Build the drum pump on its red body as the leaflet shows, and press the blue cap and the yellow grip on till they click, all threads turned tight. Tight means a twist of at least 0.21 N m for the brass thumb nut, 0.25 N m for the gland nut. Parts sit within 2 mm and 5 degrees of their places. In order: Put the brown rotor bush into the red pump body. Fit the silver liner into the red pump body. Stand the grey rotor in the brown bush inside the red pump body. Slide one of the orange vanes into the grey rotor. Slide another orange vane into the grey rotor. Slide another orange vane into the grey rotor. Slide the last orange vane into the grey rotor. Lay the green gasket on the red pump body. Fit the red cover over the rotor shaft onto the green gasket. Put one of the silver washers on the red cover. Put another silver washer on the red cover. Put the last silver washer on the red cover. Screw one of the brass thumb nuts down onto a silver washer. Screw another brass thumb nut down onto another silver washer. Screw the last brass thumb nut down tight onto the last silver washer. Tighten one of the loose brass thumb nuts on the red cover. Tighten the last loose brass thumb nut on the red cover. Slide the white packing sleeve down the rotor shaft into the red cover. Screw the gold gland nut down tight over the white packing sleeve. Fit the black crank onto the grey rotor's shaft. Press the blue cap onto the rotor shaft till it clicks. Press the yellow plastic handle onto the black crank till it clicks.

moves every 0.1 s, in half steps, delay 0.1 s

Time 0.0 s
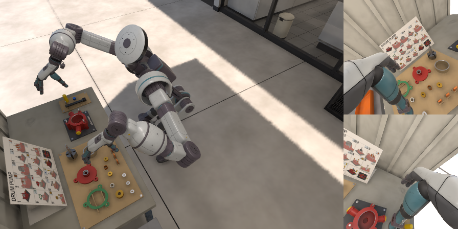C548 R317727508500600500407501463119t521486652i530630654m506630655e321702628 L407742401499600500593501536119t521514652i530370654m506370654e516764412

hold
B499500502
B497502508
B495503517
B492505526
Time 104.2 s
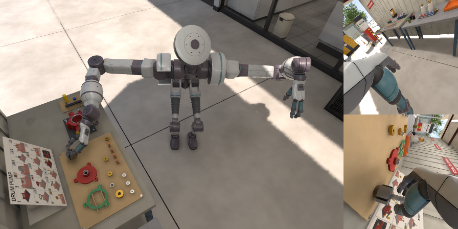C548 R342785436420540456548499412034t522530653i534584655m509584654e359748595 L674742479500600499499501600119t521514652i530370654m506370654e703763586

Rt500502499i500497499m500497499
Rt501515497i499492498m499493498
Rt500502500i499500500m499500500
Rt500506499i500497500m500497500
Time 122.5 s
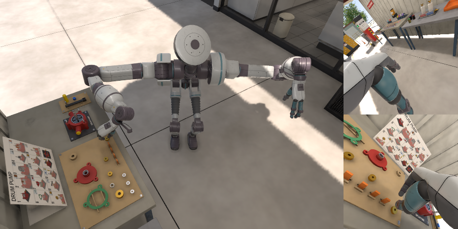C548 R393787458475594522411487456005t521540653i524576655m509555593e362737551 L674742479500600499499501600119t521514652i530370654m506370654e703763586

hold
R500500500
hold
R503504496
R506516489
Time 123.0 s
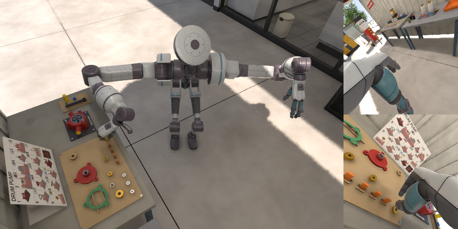C548 R393787457475594523411487457005t521540653i524576655m509555593e362736550 L674742479500600499499501600119t521514652i530370654m506370654e703763586

R509528483e506508477
R507536485502500500500
R503538492
R502532498
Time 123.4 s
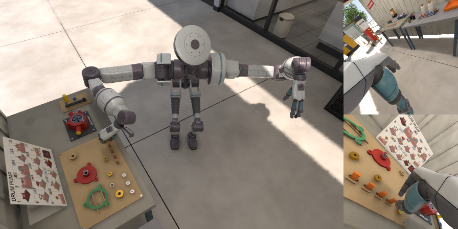C548 R394792455475594523411487457005t521540653i524576655m509555593e363737546 L674742479500600499499501600119t521514652i530370654m506370654e703763586

R502524500
R500512500
R500504500
hold
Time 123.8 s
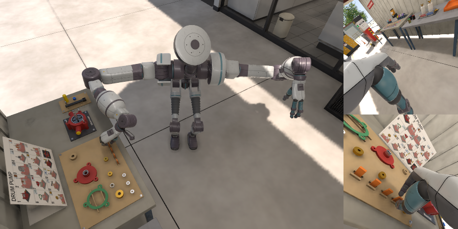C548 R395798454475594523411487457005t521540653i524576655m509555593e363739546 L674742479500600499499501600119t521514652i530370654m506370654e703763586

hold
R500500500t500502500i500498500
Rt500505500i501495500
hold
Rt500505500i501495500
Rt500504500i500495500
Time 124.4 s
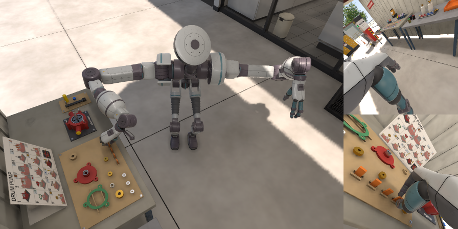C548 R395798454475594523411487457000t521543653i524572655m509555593e363739546 L674742479500600499499501600119t521514652i530370654m506370654e703763586

Rt500504500i500495500
Rt500500499i500497500
Rt501505498i501494498m500500498
Rt501510496i502489495m500499496
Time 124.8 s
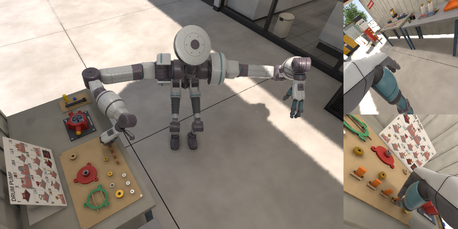C548 R395798454475594523411487457000t521546653i524569656m509555593e363739546 L674742479500600499499501600119t521514652i530370654m506370654e703763586

Rt501515495i502487494
R498496502i502488495m500500496
R491482505m500500496
R475470514m500500496
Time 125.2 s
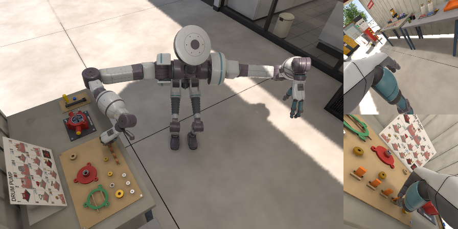C548 R394798454475594523411487457000t521547652i525568654m509554589e363739546 L674742479500600499499501600119t521514652i530370654m506370654e703763586

R446470532t502512496m500500496
R420474545
R408476552502500500500m500500496
R408474554
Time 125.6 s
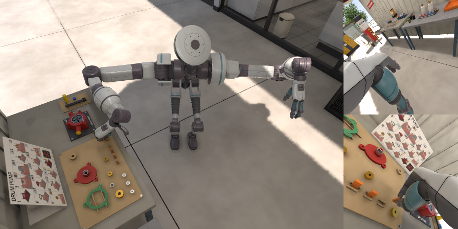C548 R384791460475594523411487457000t521547652i525568654m509554584e360743558 L674742479500600499499501600119t521514652i530370654m506370654e703763586

R410472552m500500496
R412470552502500502500
R412468552e499520577 Le500500498
R414468553502500502500m500502498
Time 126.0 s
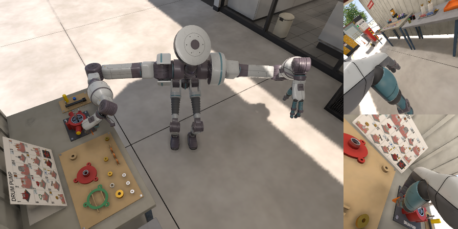C548 R364785472475594525411488456000t521547652i525568654m509554580e358751577 L674742479500600499499501600119t521514652i530370654m506370654e703763586

R418476557
R425484563502502502500
R434496566
R447506562
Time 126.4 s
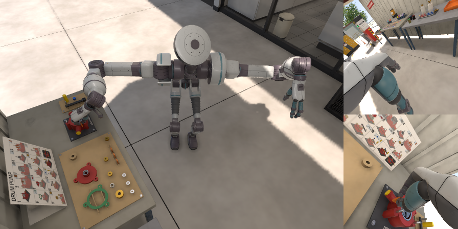C548 R346779485475593526411488457000t521547652i525568654m509556578e359754593 L674742479500600499499501600119t521514652i530370654m506370654e703763586

R464510549e511522555
R478506533502500502500e508520536
R489504514
R498502502
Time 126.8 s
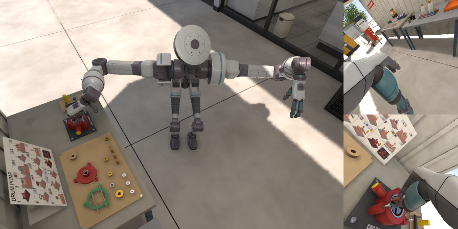C548 R337781496474593526411487457000t521547652i525568654m509556578e361759605 L674742479500600499499501600119t521514652i530370654m506370654e703763586

hold
hold
hold
hold
R500502500498504500500
